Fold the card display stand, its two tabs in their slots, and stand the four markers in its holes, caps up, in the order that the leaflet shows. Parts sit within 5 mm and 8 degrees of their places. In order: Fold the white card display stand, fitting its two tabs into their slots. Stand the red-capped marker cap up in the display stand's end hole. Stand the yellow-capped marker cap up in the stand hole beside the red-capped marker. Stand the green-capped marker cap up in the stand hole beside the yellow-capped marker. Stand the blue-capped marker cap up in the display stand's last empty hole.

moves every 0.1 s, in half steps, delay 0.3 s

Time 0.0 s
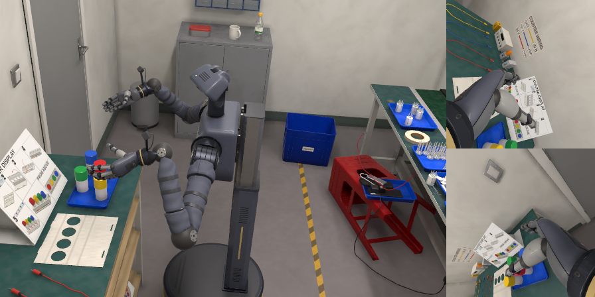C532 R387764753464511407414533538096t515488623i521606624m504606625r487607622l472604602e472809820 L403741607411506544540467585096t515512623i521394624m504394625r487393622l472396602e481798572

hold
R500496500 L500496500
R500488500e500488500 L500488500e500488500
R500476500e502476501 L500476500e500476500
R502464501e502464501 L502464501e500466500
R502456501e497458501 L502456501e499456497
R500450500e493454501 L500450500e498448495
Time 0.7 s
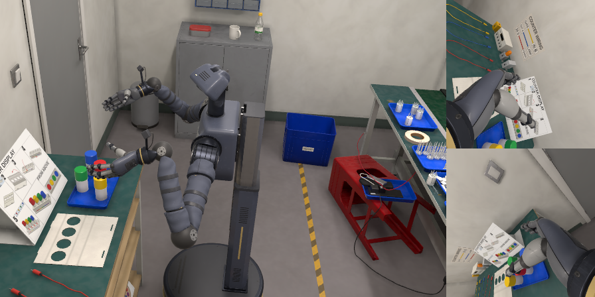C532 R387762753464511407414534538096t515488623i521606624m504606625r487607622l472604602e471808820 L403739607411506544540467585096t515512623i521394624m504394625r487393622l472396602e481796572

R498454499e496458500 L500454500e499452497
R500460500e500460500 L500458500e500458500
R500460500e500460500 L500460500e500462500
R502462501e500462500 L500462500e500464500
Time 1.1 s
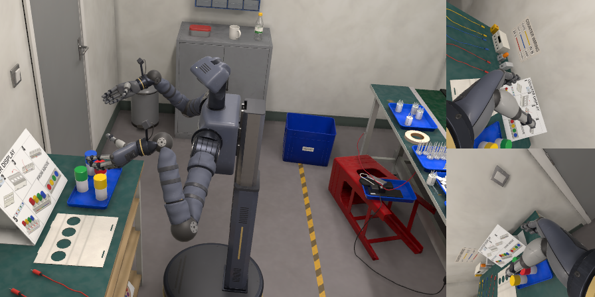C532 R387752753464511407414534538096t515488623i521606624m504606625r487607622l472604602e471799820 L403730607411506544540467585096t515512623i521394624m504394625r487393622l472396602e481787571

R500464500e501464498 L500464500e502464501
R500462500e500462500 L500462500e502462501
R500460500e500460500 L500460500e499462502
R500460500e502460501 L500460500e499462502
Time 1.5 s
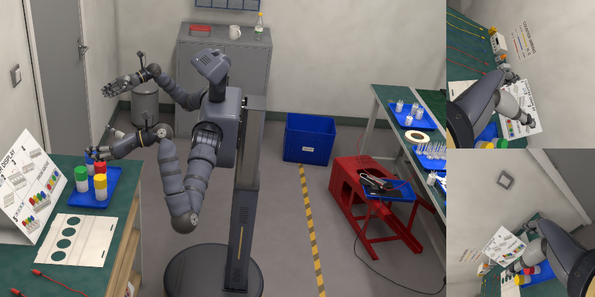C532 R387744753464511407414534538096t515488623i521606624m504606625r487607622l472604602e471791820 L403721607411506545540467585096t515512623i521394624m504394625r487393622l472396602e481778571

R500456500e500458500 L500456500e500456500
R500458500e500458500 L500456500e500458500
R500458500e500458500 L500458500e500458500
R500460500e502458501 L502460501e502460501
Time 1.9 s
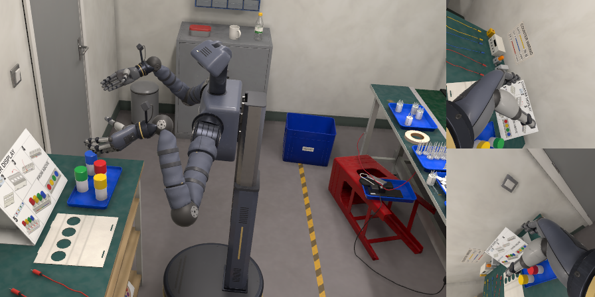C532 R387735753464511407414534538096t515488623i521606624m504606625r487607622l472604602e471782820 L403712607411506545540467585096t515512623i521394624m504394625r487393622l472396602e481770571

R500458500e500458500 L502458501e500458500
R502460501e500460500 L500460500e500460500
R502464501e503464499 L500464500e501466503
R500474500e509468500 L500474500e503478508
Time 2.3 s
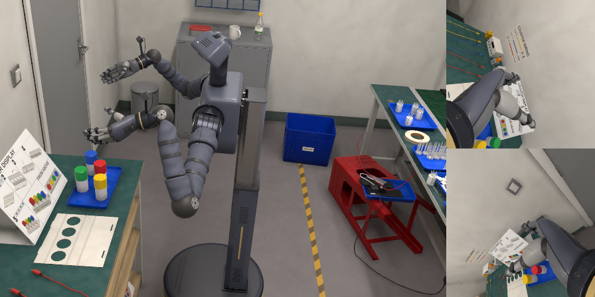C532 R387726753464511407414534538096t515488623i521606624m504606625r487607622l472604602e471773820 L403703607411506544540467585096t515512623i521394624m504394625r487393622l472396602e481760571

R500486500e507480499 L500486500e502490505
hold
hold
R498498499
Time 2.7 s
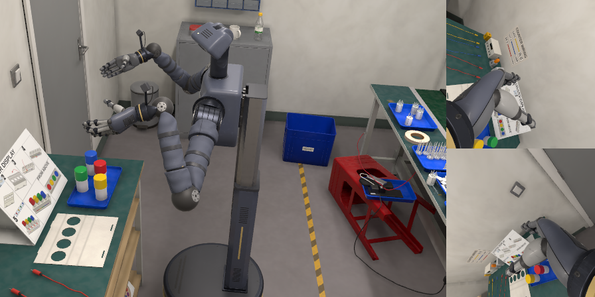C532 R387719753464511407414533538096t515488623i521606624m504606625r487607622l472604602e472765820 L403696607411506544540467585096t515512623i521394624m504394625r487393622l472396602e481753572

hold
hold
B500500501
B500500506
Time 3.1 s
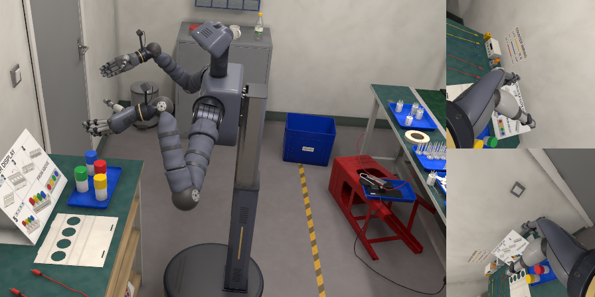C532 R387719753464511407414534538096t515488623i521606624m504606625r487607622l472604602e472764820 L403696607411506544540467585096t515512623i521394624m504394625r487393622l472396602e481753572

B500500513
B500500520
B500500526
R502498496 L502500496 B500500532
B500500538
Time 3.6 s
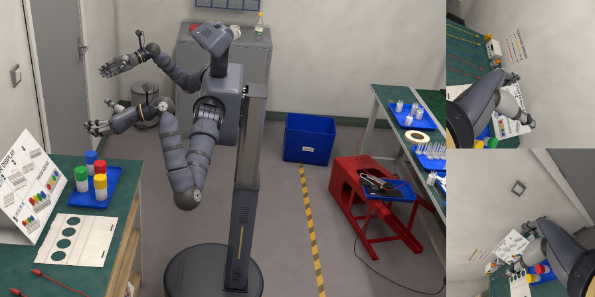C532 R386719751465511407413534536096t515488623i521606624m504606625r487607622l472604602e470764819 L405696605410506543539467586096t515512623i521394624m504394625r487393622l472396602e484753572

B500500544
B500500550
R498500499 L503500499 B500500555
B500500560
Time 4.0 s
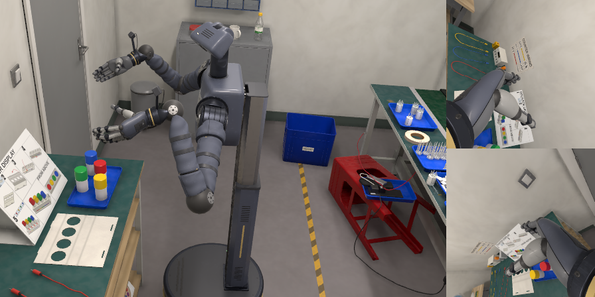C532 R382719738474511404410534528096t515488623i521606624m504606625r487607622l472604602e459764814 L414696595406506534531467589096t515512623i521394624m504394625r487393622l472396602e496753569

B500500564
R501498498 L501498498 B500500568
B500500572
B500500576
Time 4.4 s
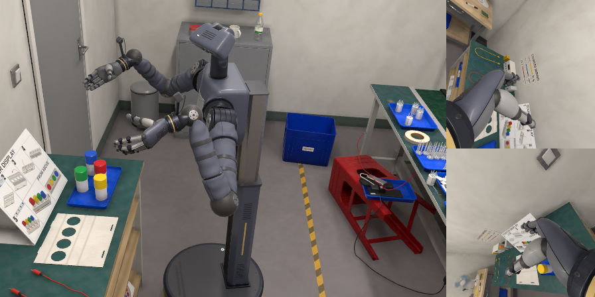C532 R378719716490511401407534513096t515488623i521606624m504606625r487607622l472604602e441764803 L433696580402506519516467593096t515512623i521394624m504394625r487393622l472396602e517753568

B500500579
B500500581
B500500583
B500500584
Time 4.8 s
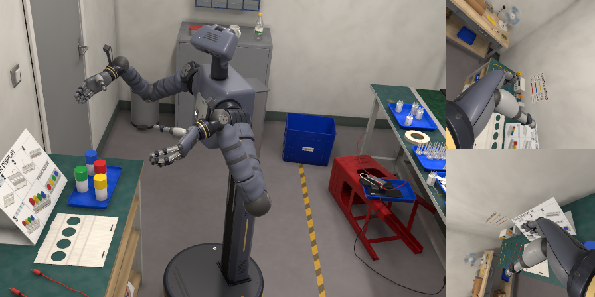C532 R378719685512511401406534493096t515488623i521606624m504606625r487607622l472604602e421764785 L461696565400506497496467594096t515512623i521394624m504394625r487393622l472396602e546753571

B500500586
B500500586
B500500586
B500500585
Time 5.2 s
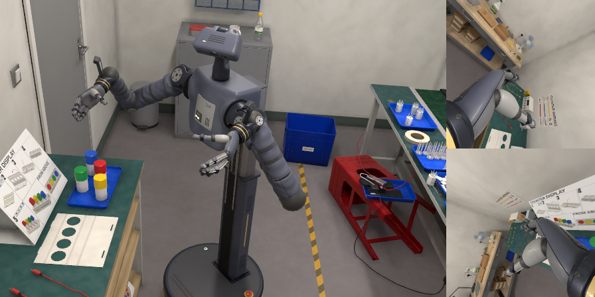C532 R386719652535511407411534470096t515488623i521606624m504606625r487607622l472604602e403764759 L496696555404506473473467590096t515512623i521394624m504394625r487393622l472396602e577753582

B500500584
B500500582
B500500580
B500500578
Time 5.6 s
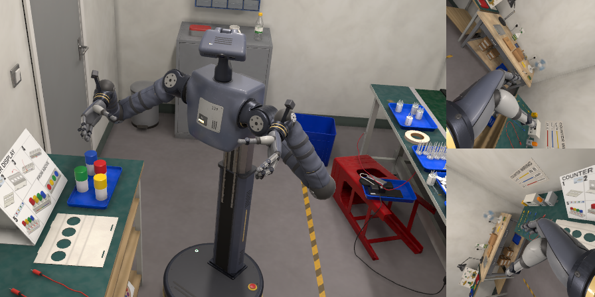C532 R403719620558511419421534448096t515488623i521606624m504606625r487607622l472604602e392764728 L534696555414506449450467580096t515512623i521394624m504394625r487393622l472396602e605753601

B500500575
B500500571
B500500566
R500500502 B500500562
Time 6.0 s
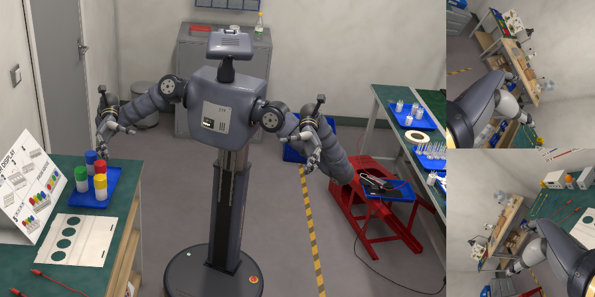C532 R426719595576511436436534431096t515488623i521606624m504606625r487607622l472604602e389764697 L569696563429506430433467566096t515512623i521394624m504394625r487393622l472396602e627753626

B500500557
B500500552
L498500499 B500500547
R497500501 B500500541
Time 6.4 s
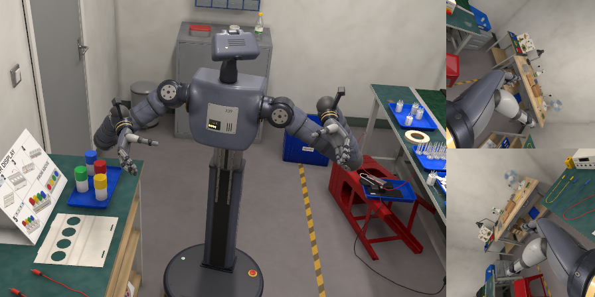C532 R449719579587511452451534419096t515488623i521606624m504606625r487607622l472604602e393764672 L596696577444506417421467551096t515512623i521394624m504394625r487393622l472396602e640753649

B500500535
B500500529
B500500523
L498500499 B500500516
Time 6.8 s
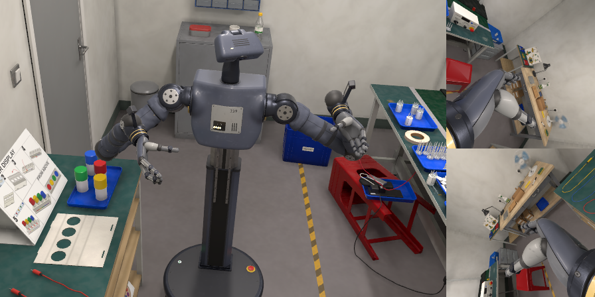C532 R467719571593511465464534413096t515488623i521606624m504606625r487607622l472604602e398764654 L613696589457506410414467539096t515512623i521394624m504394625r487393622l472396602e646753668

R497500501 L497500498 B500500509
B501500503
B508500500
B520500499
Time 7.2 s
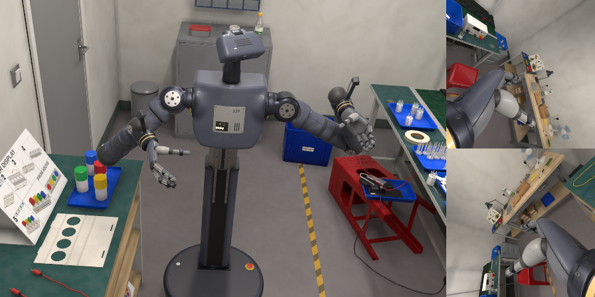C532 R477719568595511472470533411096t515488623i521606624m504606625r487607622l472604602e402764646 L621696597463506407412467533096t515512623i521394624m504394625r487393622l472396602e648753677

B533500499
B544500499
B553500500
B560500500
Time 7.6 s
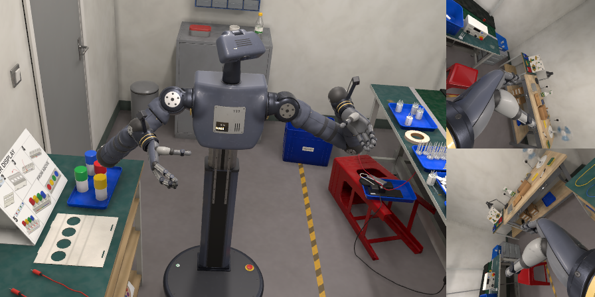C532 R477718565596511472470533410096t515488623i521606624m504606625r487607622l472604602e402764642 L621696595464505407411467532096t515512623i521394624m504394625r487393622l472396602e648753674

B563500500
B564500499
B563500499
B559500500
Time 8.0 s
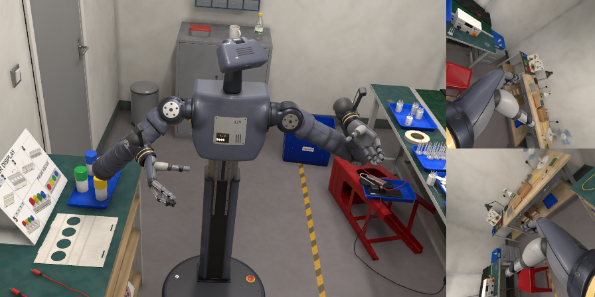C532 R478719542595511472470534411096t515488623i521606624m504606625r487607622l472604602e403764620 L621696571464506407411467532096t515512623i521394624m504394625r487393622l472396602e649753652

B552500500
B542500500
B531500500
B519500500
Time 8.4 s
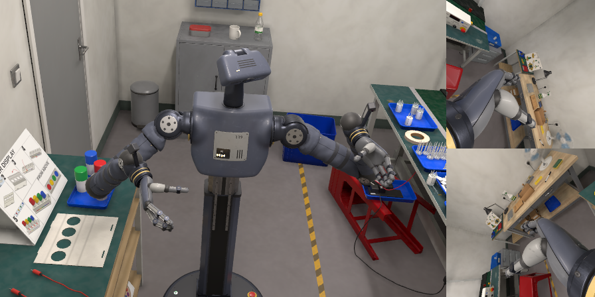C532 R478719514595511472470534411096t515488623i521606624m504606625r487607622l472604602e403764593 L622697544464506407411467532096t515512623i521394624m504394625r487393622l472396602e649753625

B507500499
B500500495
B499500488
B500500479
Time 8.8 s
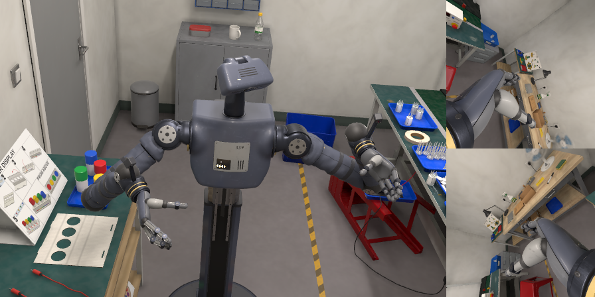C532 R478719500595511473470534411096t515488623i521606624m504606625r487607622l472604602e404764579 L622697529464506407411466532096t515512623i521394624m504394625r487393622l472396602e650753611

R498502496 B500500472
B500500465
L496500498 B500500458
R498498504 B500500451
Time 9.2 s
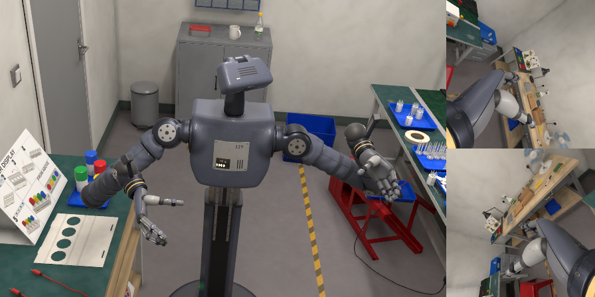C532 R474719503594511469467533412096t515488623i521606624m504606625r487607622l472604602e402764583 L619696527461506408413467535096t515512623i521394624m504394625r487393622l472396602e649753606

B500500445
R497500501 L498498499 B500500439
B500500434
B500500430
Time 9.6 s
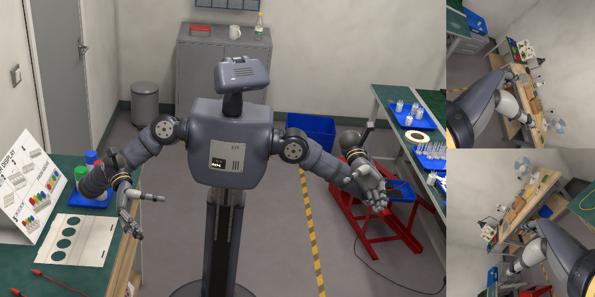C532 R458719508590511458457534416096t515488623i521606624m504606625r487607622l472604602e396764597 L605696515450506414418467546096t515512623i521394624m504394625r487393622l472396602e645753591

R498500501 B500500426
B500500422
B500500419
R500500502 B500500418
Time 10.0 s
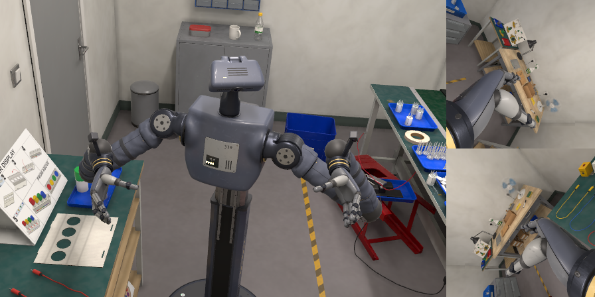C532 R435719522580511441441534426096t515488623i521606624m504606625r487607622l472604602e391764622 L580696500434506425428467561096t515512623i521394624m504394625r487393622l472396602e634752567

B500500416
B500500416
B500500416
B500500417
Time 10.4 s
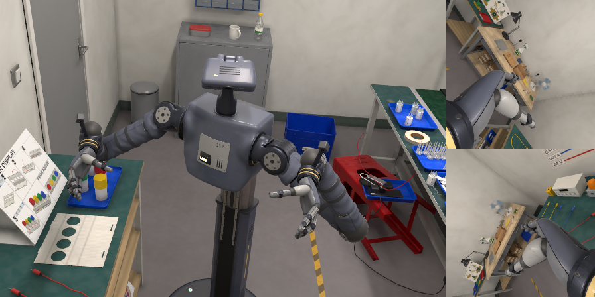C532 R410719546564511424425534442096t515488623i521606624m504606625r487607622l472604602e392764653 L546696489418506443445467576096t515512623i521394624m504394625r487393622l472396602e614752541

B500500418
B500500420
B500500423
B500500427
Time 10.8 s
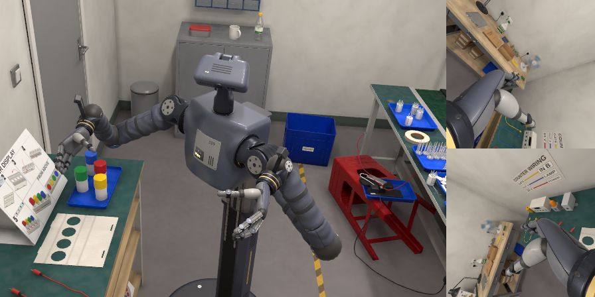C532 R392719575543511410413534463096t515488623i521606624m504606625r487607622l472604602e401764684 L509696487406506465465467588096t515512623i521394624m504394625r487393622l472396602e588752520

B500500432
B500500437
B500500442
R500500497 B500500448
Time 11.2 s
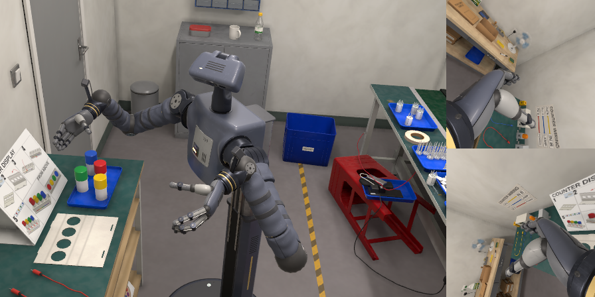C532 R381719606521511403407534484096t515488623i521606624m504606625r487607622l472604602e415764709 L475696493401506488486467593096t515512623i521394624m504394625r487393622l472396602e560752507

B500500455
L501500499 B500500462
B500500469
B500500476
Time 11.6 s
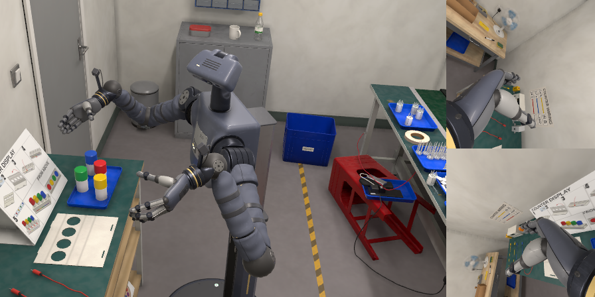C532 R379719631503511401406534500096t515488623i521606624m504606625r487607622l472604602e430764726 L451696503400506506503467594096t515512623i521394624m504394625r487393622l472396602e537752501

R501498499 L503500500 B500500483
R501498496 L504500498 B500500491
hold
hold
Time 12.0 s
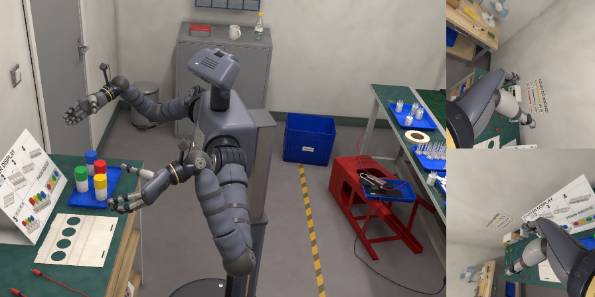C532 R379719644494511401406534510096t515488623i521606624m504606625r487607622l472604602e440764734 L438696510401506515512467593096t515512623i521394624m504394625r487393622l472396602e524752500

R500500500
hold
hold
E498500
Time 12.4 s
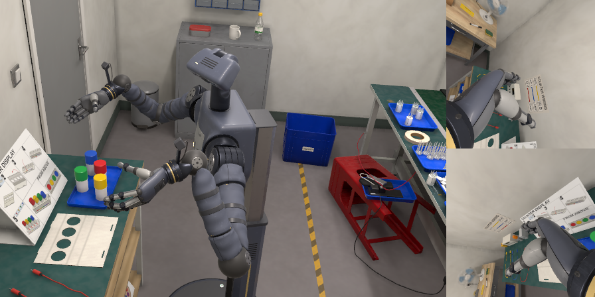C532 R379719646492511401406534511096t515488623i521606624m504606625r487607622l472604602e441764735 L437696511402506517514467593096t515512623i521394624m504394625r487393622l472396602e521753500

E482503
E453508
E419514
E392519
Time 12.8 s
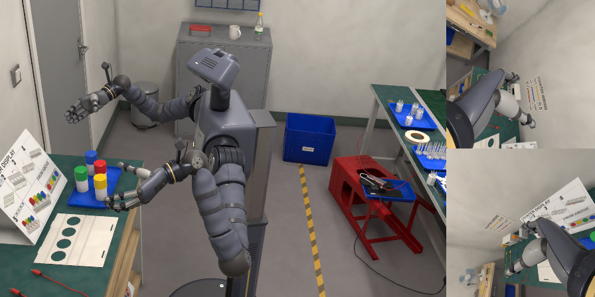C532 R379719646492511401406534511096t515488623i521606624m504606625r487607622l472604602e441764735 L437696511402506517514467593096t515512623i521394624m504394625r487393622l472396602e521753500

E378522
E383521
E405517
E439511
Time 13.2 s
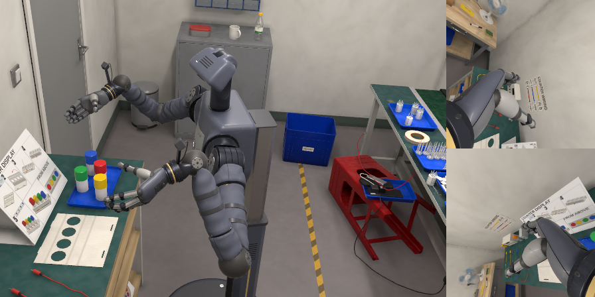C532 R379719646492511401406534511096t515488623i521606624m504606625r487607622l472604602e441764735 L437696511402506517514467593096t515512623i521394624m504394625r487393622l472396602e522753500

hold
hold
hold
hold
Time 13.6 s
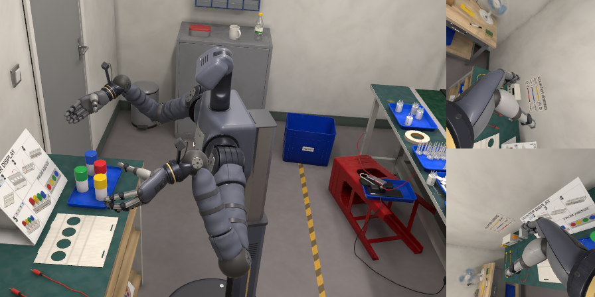C532 R379719646492511401406534511096t515488623i521606624m504606625r487607622l472604602e441764735 L437696511402506517514467593096t515512623i521394624m504394625r487393622l472396602e522753500

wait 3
Ri499500500m500495500r500499500
Ri497500500m500471496r500482501l500495503
Ri495500500m501447477r501452490l503467506
Rm502449460r502438461l507440489
Ri497500500m502471456r502458450l507444459
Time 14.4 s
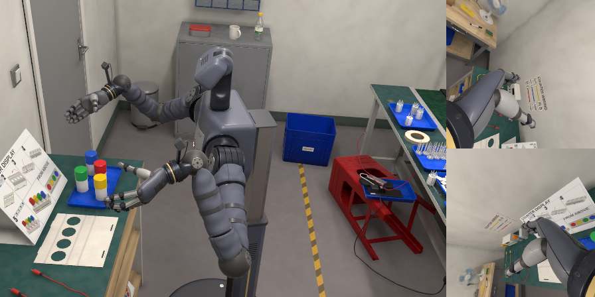C532 R379719646492511401406534511096t515488623i521606624m504605625r487606622l472604602e441764735 L437696511402506517514467593096t515512623i521394624m504394625r487393622l472396602e522753500

Rm501490473r501485463l502473455
Rr501499482l501496474
Rm500499497l500501493
Rr500500495l501500498
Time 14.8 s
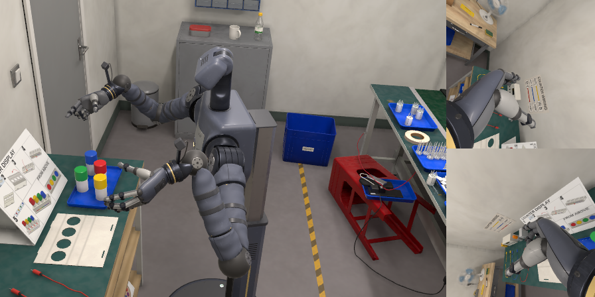C532 R379719646492511401406534511072t515488623i516604624m506546586r489541586l478543590e441764735 L437696511402506517514467593096t515512623i521394624m504394625r487393622l472396602e522753500

Rr500500498 Lt514491502i501494498m500497500
Rl501500498 Lt545465498i502482491m500486497r499494498l499499499
Rl500500498 Lt559435481i504473484m500477494r498484493l497496498
Lt540415461i504470477m500466485r496470483l493489492
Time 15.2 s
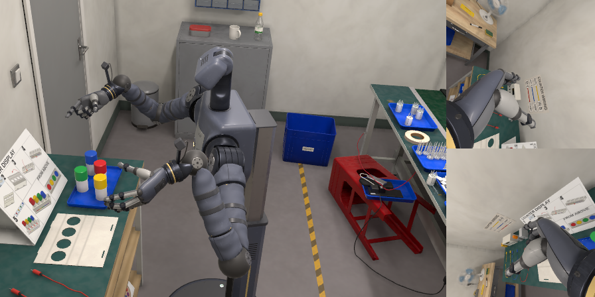C532 R379719646492511401406534511072t515488623i515605624m506543575r490540567l479539563e441764735 L437696511402506517514467593096t515512623i521394624m504394625r487393622l472396602e522753500

Lt500420454i503481484m500472484l490481483
Rl500500499 Lt478448470m500480484r497481485l492487488
Lt482478487i501499498m501492492r499491491
Lt491495500i501502501m501503503l498500499
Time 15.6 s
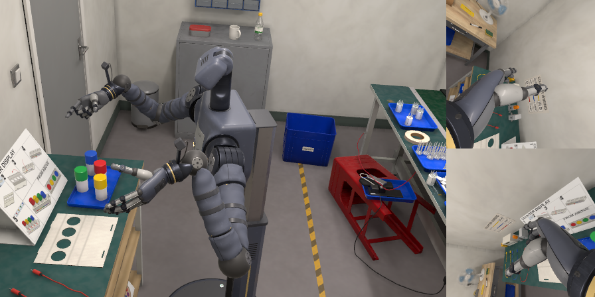C532 R379719646492511401406534511072t515488623i515605624m506543574r490540566l479539561e441764735 L437696511402506517514467593066t579449605i525367608m504368618r485375614l469392600e522753500

Lt495506509i502511510m500543522r501521515l500506505
Lt489513515i502521516m500593507r504575518l505541517
Lt482519515i502525517m501599460r507602481l514575498
Lt479515509m501559439r506575444l516571462
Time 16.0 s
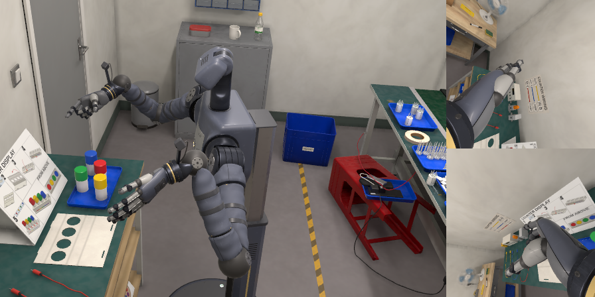C532 R379719646492511401406534511072t515488623i515605624m506543574r490540566l479539560e441764735 L437696511402506517514467593029t560399576i527360601m505350605r483356599l461380589e522753500

Lt486509503i500509504m501516456l505539454
Lt493502498i500505502l506506469
Lt499503500m500500496r500500494l503498490
Lt500503501r500499496l501499495
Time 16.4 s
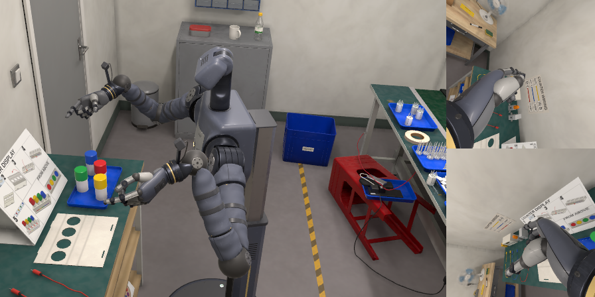C532 R379719646492511401406534511072t515488623i515605624m506543574r490540566l479539560e441764735 L437696511402506517514467593000t540416594i529385619m505460580r490461586l472457587e522753500

R502500498
R504500496496498498500
R506500490492494494500 Lt499501500r500500499
R510502486490492490500 Lt499500500
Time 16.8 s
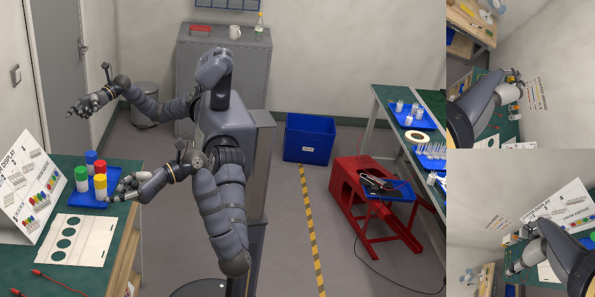C532 R379719646492511401406534511072t515488623i515605624m506543574r490540566l479539560e441764735 L437696511402506517514467593000t534421593i529390621m505460564r490463561l478463556e522753500

R515502480486488488500e502508494
R519500475482486485500e504510494
R521498473477484481500e504514490
R523496471471480477500e504518486
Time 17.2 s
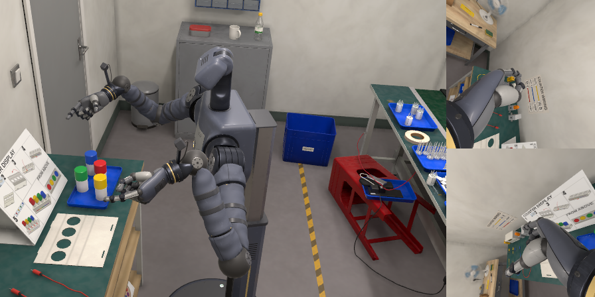C532 R381719644496507400408538506072t515488623i515605624m506543574r490540566l479539560e441765734 L437696511402506517514467593000t533422594i529390621m505460564r490462559l478463554e522753500

R525494471467478473500e506522484
R527490473465478469500e507522482
R529484475461476465500e507524480
R527480477457474461500e507526476
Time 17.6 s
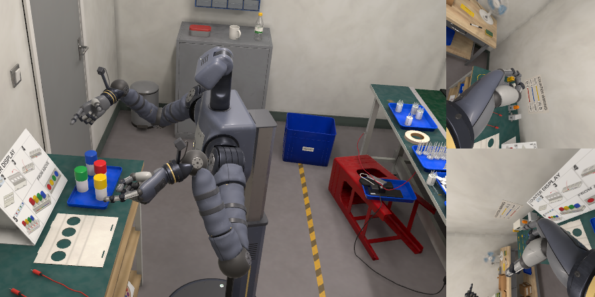C532 R386718638508489401414550488072t515488623i515605624m506543574r490540566l479539560e441768732 L437696511402506517514467593000t532422594i529390621m505460564r490462559l478463554e522753500

R522478483455474457500e511528474
R516474490451474453500e513530474
R510474496448474447500e515532472
R500474504446474443500e517532470
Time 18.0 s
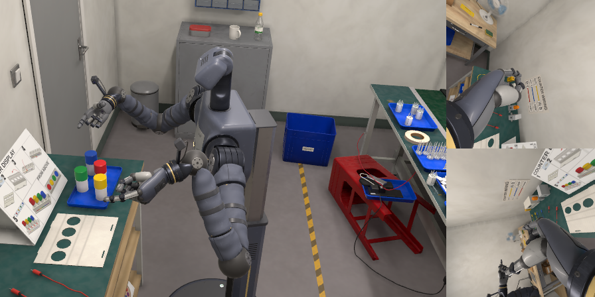C532 R392714633518458411434562457072t515488623i515605624m506543574r490540566l479539560e443773727 L437696511402506517514467593000t532422594i529390621m505460564r490462559l478463554e522753500

R490476510444472440500e519532465
R478484517442472436500e521534463
R465494523440472432500e525534463
R455506525440472428500e527534461
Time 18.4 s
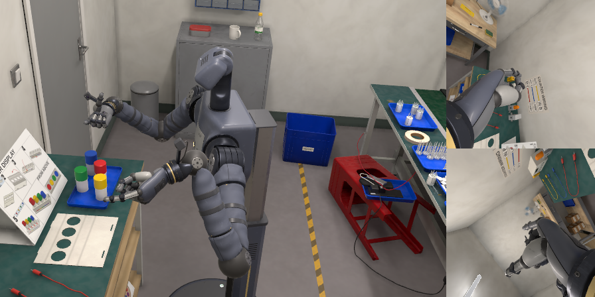C532 R394706633509423437470558424072t515488623i515605624m506543574r490540566l479539560e446780721 L437696511402506517514467593000t532422594i529390621m505460564r490462559l478463554e522753500

R445522526442472424500e531534459
R439538524442470420500e533532457
R434558518440470418500e535530457
R434576510440468418500e535528457
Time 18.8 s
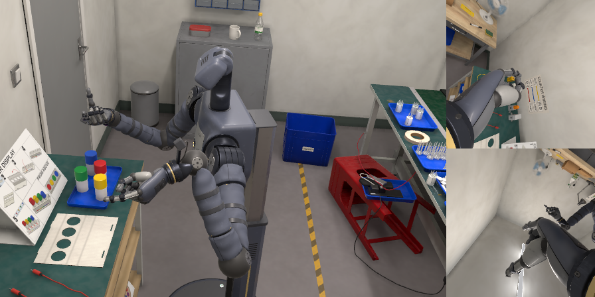C532 R385704639473407474510524403072t515488623i515605624m506543574r490540566l479539560e451787714 L437696511402506517514467593000t532422594i529390621m505460564r490462559l478463554e522753500

R436594500442466416500e537526455
R442610490442466414500e537524455
R443626476443468410500e535522453
R441640464451470403500
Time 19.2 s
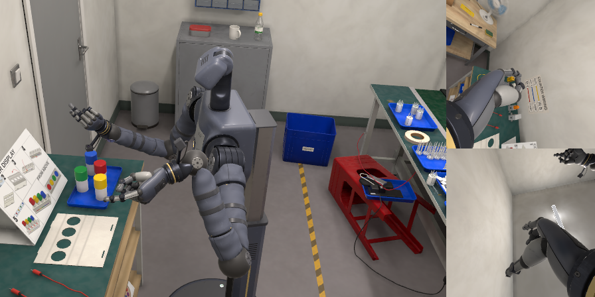C532 R369717644425434499530467410072t515488623i515605624m506543574r490540566l479539560e458793705 L437696511402506517514467593000t532422594i529390621m505460564r490462559l478463554e522753500

R441636458465474405500
R447620459480480415500e483498460
R455602465492484424500e473494463
R469590469498484430500e467490469
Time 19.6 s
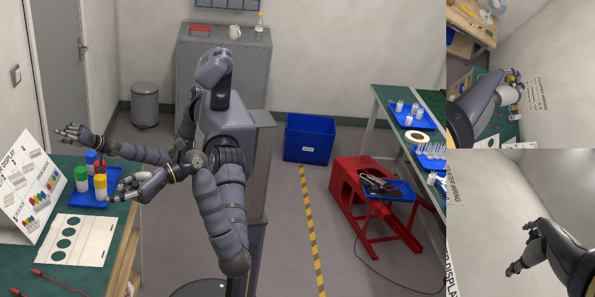C532 R355746639400495492509421440072t515488623i515605624m506543574r490540566l479539560e464797695 L437696511402506517514467593000t532422594i529390621m505460564r490462559l478463554e522753500

R483580468500482436500e465488473
R497572468502482440500e465486473
R507566466506480444500e463484473
R513562468513476450500e461482475
